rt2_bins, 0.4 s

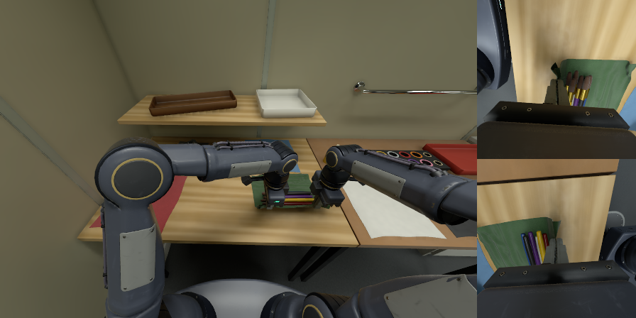R 368 -280 47, 0 0 -100, -100 0 0, 2. L 363 -110 52, -1 0 -100, 100 0 -1, 2. Base. Head 0 42. Camera 55 -1 549, 74 0 -67, 0 -100 0

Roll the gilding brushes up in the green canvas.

0 135 128 133 128 128 128 246 136 128 133 128 128 128 245 128 128 128 128 128
